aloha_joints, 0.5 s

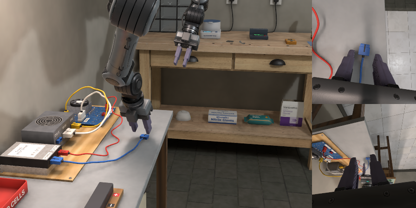R joints 23 81 -104 123 2 -8 4, 144 -239 185, 16 56 -81, -99 5 -16, 27. L joints 14 44 -78 93 -29 -18 -173, 200 121 41, -6 -47 -88, -99 12 0, 40. Torso joints 702. Base. Camera -165 1339 562, 24 -92 -33, -97 -25 0
[0.252, 0.773, -1.360, 1.616, -0.505, -0.317, -3.018, 0.42, 0.408, 1.414, -1.807, 2.154, 0.038, -0.136, 0.078, 0.28, 0.702, 0.000, 0.000, 0.000]

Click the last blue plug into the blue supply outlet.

[0.304, 0.691, -1.471, 1.504, -0.433, -0.282, -3.005, 0.42, 0.408, 1.413, -1.807, 2.153, 0.038, -0.136, 0.078, 0.28, 0.702, 0.000, 0.000, 0.000]
